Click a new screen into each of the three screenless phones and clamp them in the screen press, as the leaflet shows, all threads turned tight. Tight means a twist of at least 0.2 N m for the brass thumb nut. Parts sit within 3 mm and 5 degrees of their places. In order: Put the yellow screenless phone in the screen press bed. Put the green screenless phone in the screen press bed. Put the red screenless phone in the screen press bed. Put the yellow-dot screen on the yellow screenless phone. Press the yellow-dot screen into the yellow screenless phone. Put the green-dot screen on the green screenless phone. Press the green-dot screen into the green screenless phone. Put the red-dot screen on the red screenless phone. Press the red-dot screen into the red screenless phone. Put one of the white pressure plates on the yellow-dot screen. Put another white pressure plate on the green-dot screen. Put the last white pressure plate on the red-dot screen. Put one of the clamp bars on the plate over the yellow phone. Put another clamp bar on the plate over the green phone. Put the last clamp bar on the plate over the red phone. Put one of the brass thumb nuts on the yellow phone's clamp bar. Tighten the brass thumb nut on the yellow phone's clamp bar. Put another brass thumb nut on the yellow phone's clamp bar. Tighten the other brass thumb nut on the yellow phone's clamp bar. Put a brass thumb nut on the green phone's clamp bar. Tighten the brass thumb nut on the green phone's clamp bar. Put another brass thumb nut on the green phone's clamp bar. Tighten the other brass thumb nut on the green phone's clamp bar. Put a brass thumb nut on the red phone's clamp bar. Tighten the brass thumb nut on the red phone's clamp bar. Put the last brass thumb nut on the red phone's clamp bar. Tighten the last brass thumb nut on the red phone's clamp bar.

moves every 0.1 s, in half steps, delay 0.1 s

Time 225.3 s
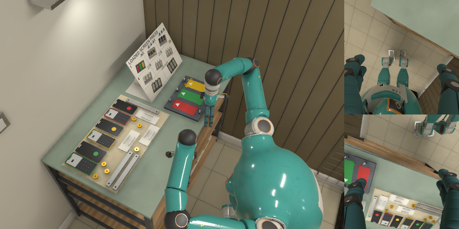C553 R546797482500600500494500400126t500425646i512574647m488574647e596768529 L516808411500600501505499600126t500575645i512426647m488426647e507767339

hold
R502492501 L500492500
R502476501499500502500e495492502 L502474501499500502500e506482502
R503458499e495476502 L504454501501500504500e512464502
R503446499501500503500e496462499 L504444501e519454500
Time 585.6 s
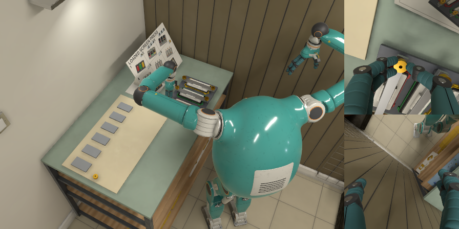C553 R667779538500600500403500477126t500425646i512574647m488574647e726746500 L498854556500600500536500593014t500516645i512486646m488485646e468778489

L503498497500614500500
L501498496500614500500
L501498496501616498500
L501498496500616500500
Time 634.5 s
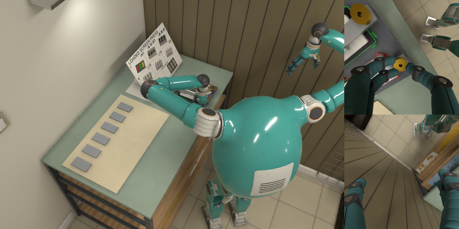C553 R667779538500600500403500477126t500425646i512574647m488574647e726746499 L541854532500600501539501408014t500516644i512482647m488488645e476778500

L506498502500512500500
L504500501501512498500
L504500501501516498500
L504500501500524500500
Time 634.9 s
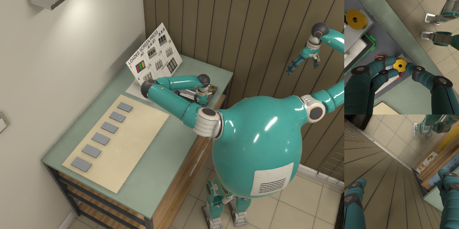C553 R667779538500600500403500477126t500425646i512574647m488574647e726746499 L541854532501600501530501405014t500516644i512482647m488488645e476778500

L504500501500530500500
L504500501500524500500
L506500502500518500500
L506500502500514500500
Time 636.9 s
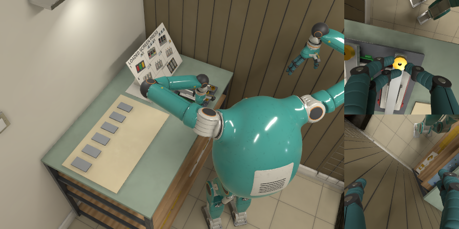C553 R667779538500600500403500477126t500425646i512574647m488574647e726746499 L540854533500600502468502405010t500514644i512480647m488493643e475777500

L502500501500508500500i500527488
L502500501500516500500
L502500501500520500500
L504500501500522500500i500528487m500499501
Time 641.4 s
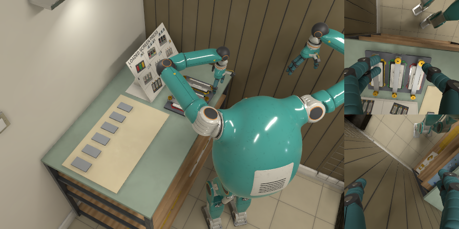C553 R667779538500600500403500477126t500425646i512574647m488574647e726746499 L564819546501600502460502408075t500546646i512455647m488454646e495759516

hold
hold
hold
hold
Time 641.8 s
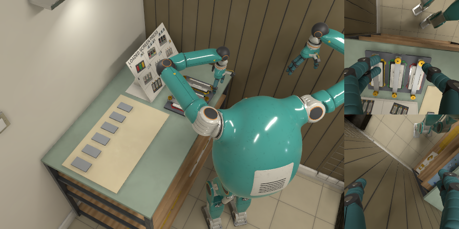C553 R667779538500600500403500477126t500425646i512574647m488574647e726746499 L564819546501600502460502408075t500546646i512455647m488454646e495759516

done
